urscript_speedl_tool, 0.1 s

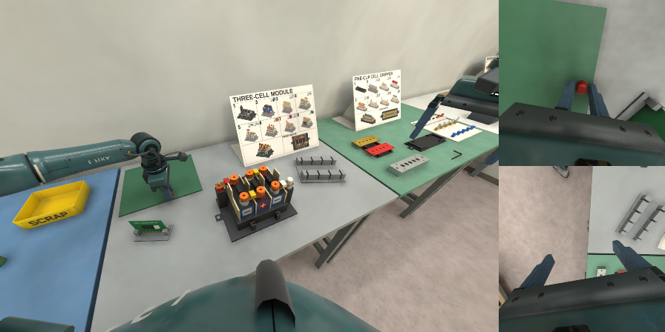R 427 197 297, 1 100 -1, -63 1 78, 110. L -292 473 392, 0 100 0, 31 0 -95, 26. Base. Camera 495, 0 66 75, 100 0 0

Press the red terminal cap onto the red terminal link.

speedl(in_tool([0.000, 0.000, 0.000, 0.00, 0.00, 0.00]), a=5) # right
rq_move(0) # right
speedl(in_tool([0.000, 0.000, 0.000, 0.00, 0.00, 0.00]), a=5) # left
rq_move(255) # left
set_base([0.000, 0.000, 0.00])
